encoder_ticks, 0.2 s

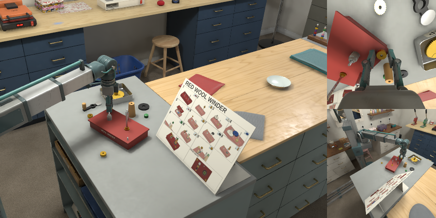R joints 54 94 136 136 0 -94 -133, 477 -592 65, 0 0 -100, 98 -20 0, 34. Torso joints 635. Base. Camera -911 -515 986, 80 -20 -56, -22 -98 4
2664,3115,136,136,2047,980,536,34,635,0,0,2048

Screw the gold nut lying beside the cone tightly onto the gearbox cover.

2664,3115,136,136,2047,980,322,15,635,0,0,2048
